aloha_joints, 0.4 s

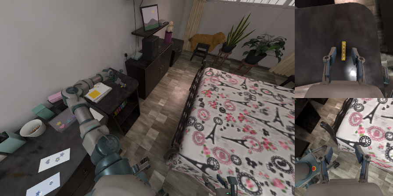R joints 42 40 -22 136 -117 90 3, 456 -123 795, 37 53 -77, 82 -57 0, 66. L joints 68 107 -75 73 -62 49 -27, 351 800 775, 45 12 -88, 25 -97 -1, 45. Torso joints 173. Base. Head 57 52. Camera 177 67 1462, 33 52 -79, 84 -54 0
[1.190, 1.870, -1.305, 1.267, -1.084, 0.857, -0.468, 0.47, 0.726, 0.690, -0.385, 2.371, -2.043, 1.567, 0.056, 0.69, 0.173, 0.000, 0.000, 0.000, 1.003, 0.902]

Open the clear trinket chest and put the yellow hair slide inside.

[1.187, 1.861, -1.311, 1.261, -1.082, 0.847, -0.470, 0.47, 0.726, 0.690, -0.385, 2.371, -2.043, 1.567, 0.056, 0.69, 0.173, 0.000, 0.000, 0.000, 1.003, 0.902]
